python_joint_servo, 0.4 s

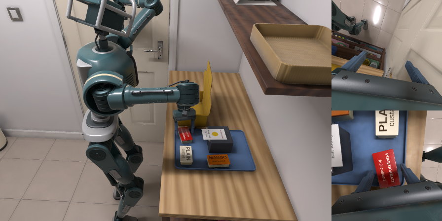R joints 99 13 -125 103 -91 75 -8, 395 -101 900, 4 -33 -94, -99 -12 0, 74. L joints 128 24 66 106 55 87 44, 58 589 1190, 0 0 -100, 0 100 0, 110. Torso joints 453. Base. Camera 204 -982 1750, 8 78 -62, 100 -9 2
right.servo_j([1.721, 0.220, -2.180, 1.792, -1.596, 1.312, -0.147])
right.gripper.move(0.074)
left.servo_j([2.228, 0.415, 1.145, 1.854, 0.969, 1.513, 0.760])
left.gripper.move(0.110)
torso.move(0.453)
base.move(0.000, 0.000, 0.000)

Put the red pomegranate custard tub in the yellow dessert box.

right.servo_j([1.704, 0.222, -2.193, 1.784, -1.615, 1.299, -0.144])
